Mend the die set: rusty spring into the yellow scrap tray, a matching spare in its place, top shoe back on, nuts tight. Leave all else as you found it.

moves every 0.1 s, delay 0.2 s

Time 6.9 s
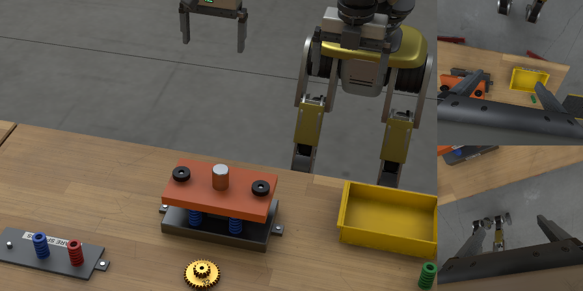C539 R500681555500600500404500530110e483606623 L564674515500600500596500470110e635628522

hold
B501500494
B503500479
L499500500 B505500462
R499500501 B507500450
R499500501 B508499447
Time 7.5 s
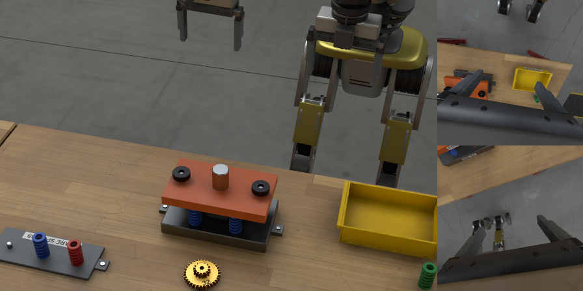C539 R497681559500600500406500534110e482606625 L560674516500600500594500466110e632628521

B507499453
B505500467
B503500486
R502500499 B508500501
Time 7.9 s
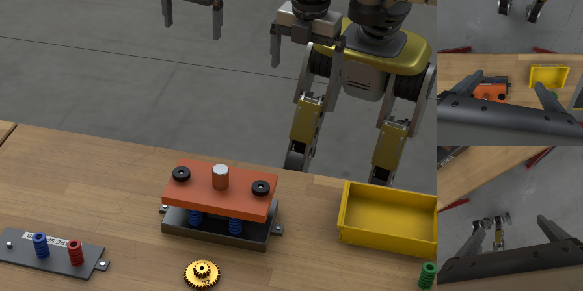C539 R487681572500600500412500547110e483606640 L543674520500600500588500453110e616628514

R501500499 B521500510
B536501514
L499502497 B548501516
B555501518
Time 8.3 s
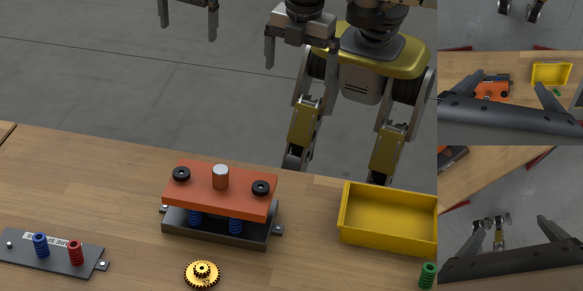C539 R485680566500600500412500547110e481606637 L541673515500600500588500453110e612628509

B556501519
B553501519
B545501516
B534500512
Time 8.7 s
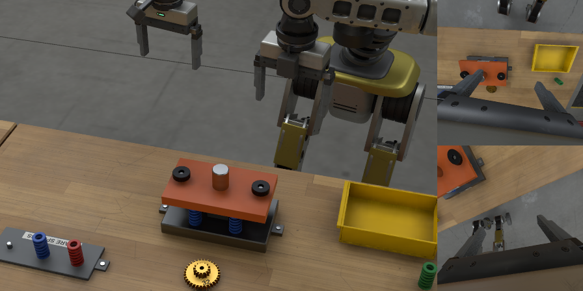C539 R477681538500600500409500542110e470606611 L535674490500600500591500458110e607628490

B520500507
hold
hold
hold
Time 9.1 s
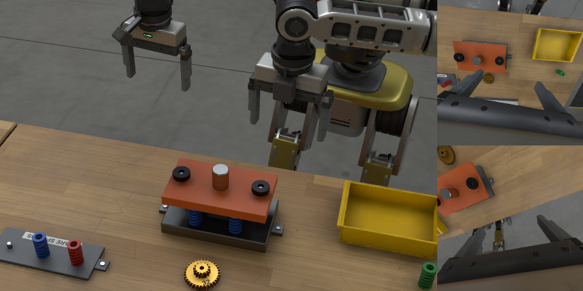C539 R473681522500600500408500539110e463606591 L533674476500600500592500461110e605628477

hold
hold
hold
R500500500
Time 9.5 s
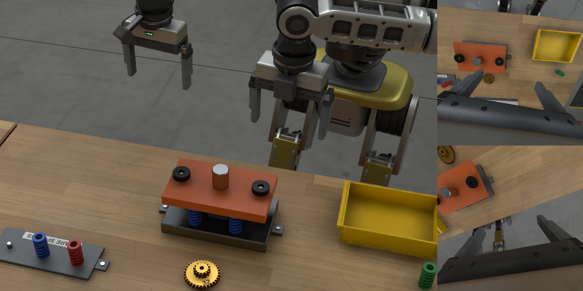C539 R474681523500600500408500539110e463606592 L533674477500600500592500461110e605628477

hold
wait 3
R498499501500502500500
R494498502499505500500
R489496503498508500500
